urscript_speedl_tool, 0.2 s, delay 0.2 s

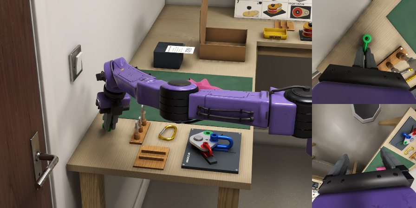R 512 488 1452, 0 100 0, -89 0 -47, 94. L -149 802 1457, -17 96 22, 91 7 40, 10. Camera 839, 0 45 89, 100 0 0

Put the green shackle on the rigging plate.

speedl(in_tool([0.000, 0.000, 0.000, 0.00, 0.00, 0.00]), a=5) # right
rq_move(0) # right
speedl(in_tool([-0.004, 0.096, -0.199, 0.11, -0.02, -0.38]), a=5) # left
rq_move(255) # left
